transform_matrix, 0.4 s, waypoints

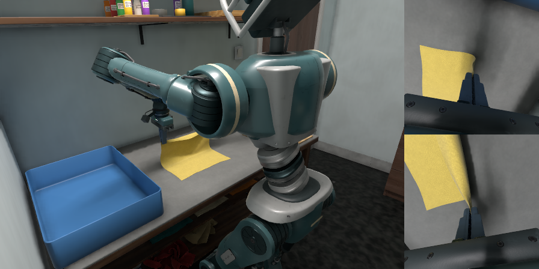R 487 -117 127, 6 -1 -100, 100 0 6, 2. L 483 135 128, 7 -1 -100, 100 1 7, 2. Base. Camera -396 584 570, 73 -55 -40, -61 -79 -4
right matrix: 0.004 0.998 0.056 0.487 1.000 -0.003 -0.010 -0.117 -0.010 0.056 -0.998 0.127; gripper: 0.002
left matrix: -0.008 0.997 0.072 0.483 1.000 0.008 -0.006 0.135 -0.006 0.072 -0.997 0.128; gripper: 0.002
base: 0.000 0.000 0.000

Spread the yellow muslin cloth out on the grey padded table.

right matrix: 0.003 0.999 0.054 0.454 1.000 -0.002 -0.011 -0.117 -0.011 0.054 -0.998 0.120; gripper: 0.000
left matrix: -0.008 0.998 0.069 0.449 1.000 0.009 -0.006 0.134 -0.007 0.069 -0.998 0.120; gripper: 0.000
